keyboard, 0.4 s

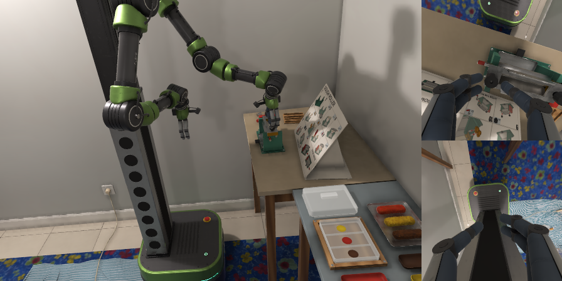R -202 697 1295, -1 100 -4, -1 -4 -100, 28, tips 0 -23 146, 12 22 147, -12 22 147. L 207 704 1323, 1 100 -1, -18 1 98, 31, tips 0 25 146, 12 -24 147, -12 -24 146. Base. Camera 1659, -6 50 86, 99 12 0

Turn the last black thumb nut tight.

L> a1 s1 q47
